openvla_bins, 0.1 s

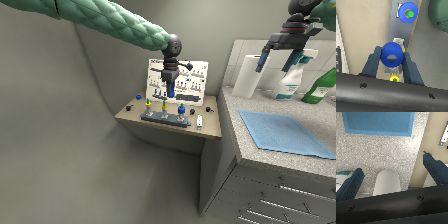R 439 -180 469, 0 81 58, -100 5 -6, 110. L 15 -98 582, 1 81 58, -36 54 -76, 38. Camera 429, 0 -81 -58

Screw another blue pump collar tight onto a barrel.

128 128 128 128 128 128 255 119 132 125 128 113 117 74
